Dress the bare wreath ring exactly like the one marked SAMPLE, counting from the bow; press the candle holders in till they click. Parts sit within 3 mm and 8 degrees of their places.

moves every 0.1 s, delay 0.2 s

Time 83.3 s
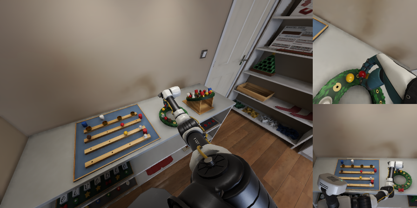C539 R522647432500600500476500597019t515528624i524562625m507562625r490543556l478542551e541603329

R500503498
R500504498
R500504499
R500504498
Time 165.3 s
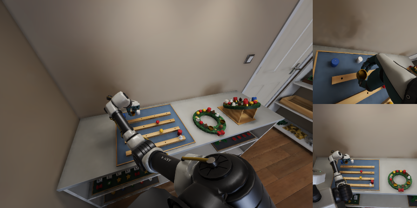C539 R460634393500600501535500594029t515523624i524566625m506566625r491541557l479541552e491615306

R558498506500515499500r500502499
R558497506500516499500
R559497506500516500500
R558498506500516500500
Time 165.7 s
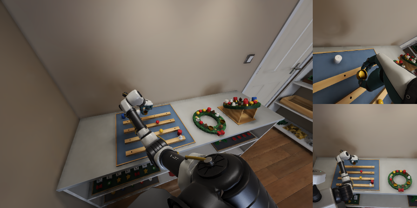C539 R483634396500600501553500585029t515523624i524566625m506566625r490542556l478542551e506619310

R560498505500516500500
R559498505500516500500
R559498505499517499500
R558497505499517499500
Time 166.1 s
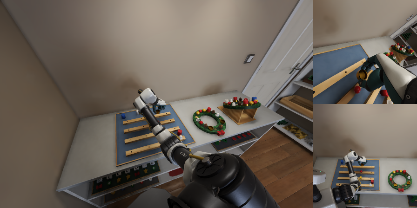C539 R506634399499600501571500571029t515523624i524566625m506566625r490543556l478542551e523619315

R559497504500517500500
R559498504500518500500
R559497504500518500500
R559497503500518499500
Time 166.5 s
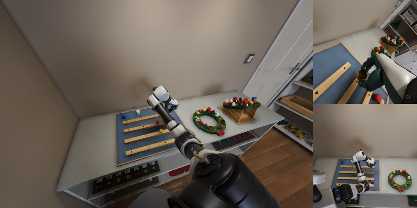C539 R530634402500600500585500553029t515523624i524566625m506566625r490543556l478542551e541615320

R559497503500518499500
R559498503500519500500
R559497503501520500500
R558499502501519500500
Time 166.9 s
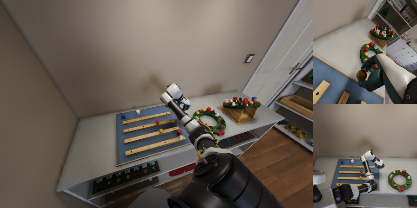C539 R553634404500600500595500530029t515523624i524566625m506566625r490543556l478542551e556607322

R556503501500519500500
R545511501500515500500
R528521500500510499500
R512525499
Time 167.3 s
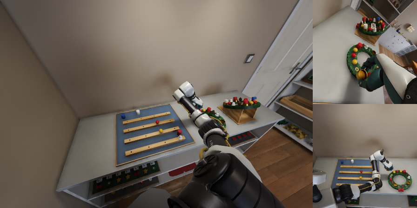C539 R576635406499600500600501503029t515523624i524566625m506566625r490543556l478542551e565599325

R503522498500501499500
R499513498
R499506499
R499502498
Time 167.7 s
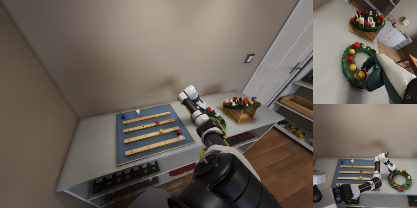C539 R584644406500600500600500494029t515523624i524566625m506566625r490543556l478542551e562600325

hold
R499498498
hold
hold
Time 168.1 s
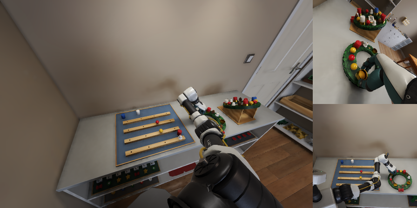C539 R584646406500600500600500494029t515523624i524566625m506566625r490543556l478542551e561600325

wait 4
R499498498
hold
hold
hold
R500498498
R502500498
R503502498
R503503498
R501502498
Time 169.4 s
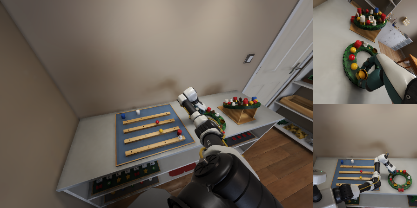C539 R584647406500600500600500494029t515523624i524566625m506566625r490543556l478542551e561601325

R500501498
R499500498
R499500498t503519495i498489497m500490496
R499500498
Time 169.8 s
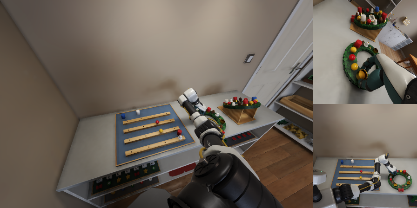C539 R585648406500600500600500494029t515523624i524566625m506566625r490543556l478542551e560601325

R500501498
R500501498
hold
hold
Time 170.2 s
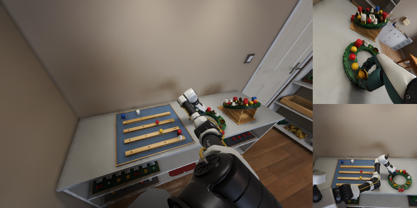C539 R585649406500600500600500494029t516522624i524566625m506566625r490543556l478542551e560601325

hold
R499500498t502530491i497484495m499486494r500500501
R499502498t503540484i496478492m499480491
R499505498t504541483
R499506498t504541483i497477492m499480491r500500499
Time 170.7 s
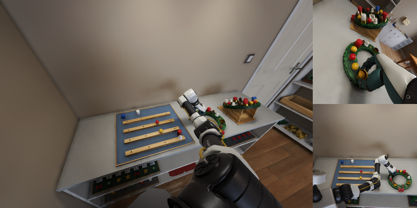C539 R585650406500600500600500494028t516523624i524566625m506566625r490543556l478542551e560601325

R498507498
R499506498
R499507498
R499509498
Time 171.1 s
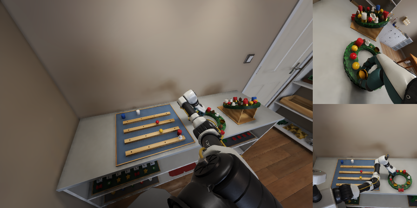C539 R585652407500600500600500494027t516523624i523566626m506566625r490543556l478542551e559602325

R498510497
R498510497
R499509498
R499505498t502540483i498477491
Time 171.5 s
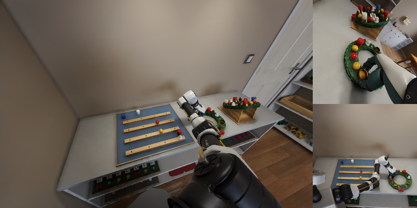C539 R586653407500600501600500494027t516523624i523566626m505565625r490543556l478542551e558602326

R498502497
R498500497
R499499498
hold
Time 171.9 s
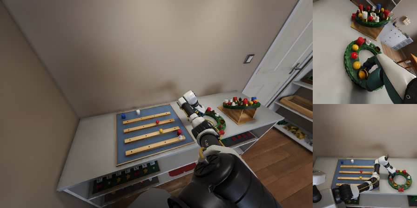C539 R586653407500600501600500494027t516523624i524566625m505565625r490543556l478542551e558602326

hold
R499498497t502533488i497482493m500484493
Rt500513497i499493498m500493498
Rt500499500i500501500m500501500
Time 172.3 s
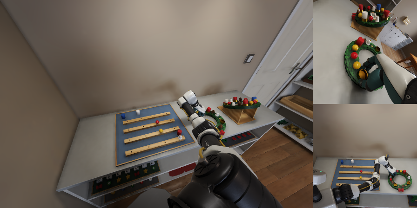C539 R585653406500600500600500494027t515523624i524566625m505565625r490543556l478542551e558602325

R499497497t500497500i500503500m500503500
Rt500496500i500504500m500504500
R499495498t500487500i500514500m500515500r500499502l500499503
R499490499t500483500i500522499m500520500r500498506
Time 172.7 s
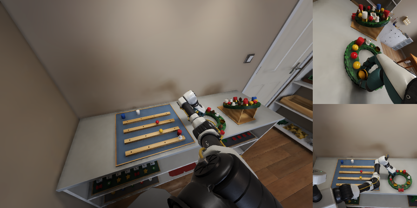C539 R585653406500600500600500494032t515521624i524568626m506568625r490543556l478542551e558602325

R499483499t500488500i500516500r500499504l501498506
R496473498500499500500i500507500m501507500r500499502
R490465497500497500500r500498504l500500503
R474467498500491500500i500499500l500500502
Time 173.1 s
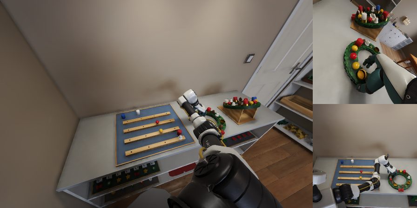C539 R585650406500600500600500494067t515506624i524588625m506587625r490541561l478540555e560601325

R456476498500485500500t500501500
R443487498500481500500r500500502
R440494498500480500500l500500501
R440499499500479501500r500501501
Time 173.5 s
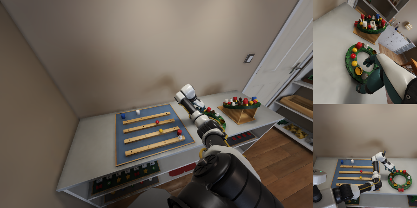C539 R575639406500600500600500506068t515505624i524588626m507588626r490539564l479539559e563601324

R440499499500479501500
R439499499500479500500
R439498499500479500500
R440499499500480500500
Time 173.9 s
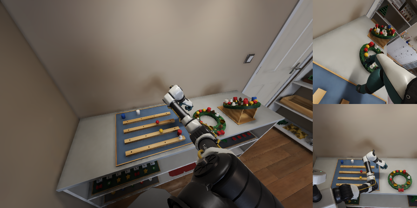C539 R552638405500600500594500533068t515505624i524588626m507588626r490540566l478539559e554609322

R440498498500480500500
R440499498500479500500
R439498498500479500500
R441499499500479501500
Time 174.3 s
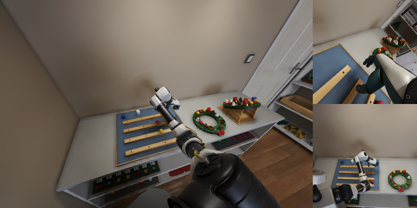C539 R528638405500600500581500558068t515505624i524588626m507588626r490540566l478540560e538615320

R441498499501480501500
R441498499501479500500
R439498498500479500500
R440499498500480500500
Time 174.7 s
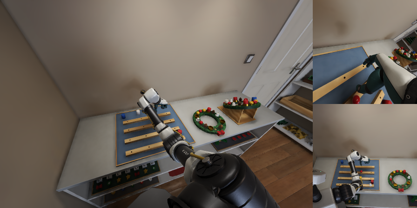C539 R504638405500600500561500579068t515505624i524588626m507588626r490540566l478540560e522618317

R440499498500480501500
R441498498501479501500
R440498499501479501500
R440498499501479500500
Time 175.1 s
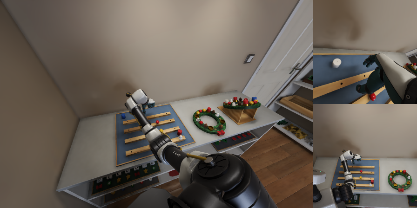C539 R480638405501600500536500593068t515505624i524588626m507588626r490540566l478540560e506616314

R440498498500480500500
R442498498500480501500
R445500498500481501500
R452503499501483501500
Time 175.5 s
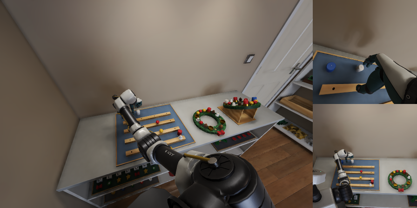C539 R456638404501600500508500600068t515505624i524588626m507588626r490540566l478540560e493610313

R461506499501486500500
R476509499500491500500
R488511498500496501500
R497508498
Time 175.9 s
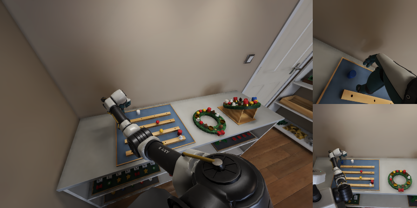C539 R436639404501600500484500599068t515505624i524588626m507588626r490540566l478540560e484601313

R499503499
R500499499
hold
hold
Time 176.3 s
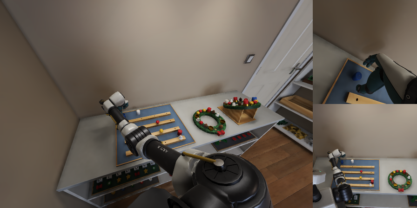C539 R433643404500600500480500598068t515505624i524588626m507588626r490540566l478540560e483600313

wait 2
R501498499
hold
R501498499
hold
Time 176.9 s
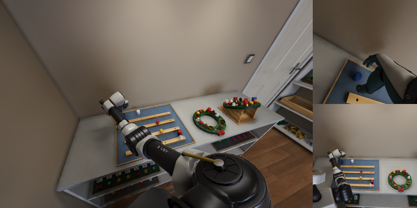C539 R433643404500600500480500598068t515505624i524588626m507588626r490540566l478540560e483600313

hold
R500508498t500512500i500489500m500488500
R500518498
R501522498t500511500i500489500m500488500
R500517499t500510500i500488500m500487500
R500511499t500509500i500487500m500487500
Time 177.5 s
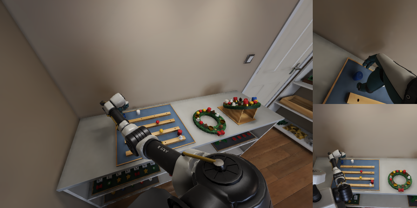C539 R433647404500600500480500598050t515514625i524580626m507579626r490540566l478540560e483600313

R500505499t500510500i500488500m500494500
Rt500509500m500495500
Rt500503499i499498499m500497499
Rt501508497i499495498m499493497r500500498l501500498
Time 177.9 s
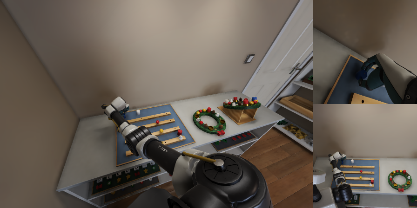C539 R433653404500600500480500598026t515525625i524565626m507565626r490540566l478540560e483600313

Rt502515495i498492497m499491496r500500497
Rt502513496i499494498m500494497l501500497
R500494498t501511497i499494498m500494498r500500497
R500487498t501511498r500500497l500500498
